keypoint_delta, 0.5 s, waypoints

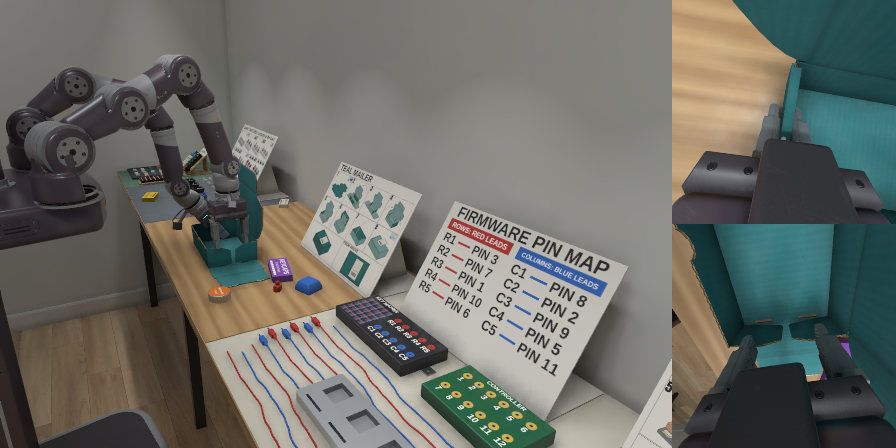R -302 520 1300, 0 100 0, 86 0 51, 76. L -373 574 1502, 51 81 30, 45 5 -89, 14. Base. Camera 1396, 0 34 94, 100 -1 0

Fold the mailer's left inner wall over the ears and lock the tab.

R499507498496499499504499504 L500516497498495515506495499 B500500500
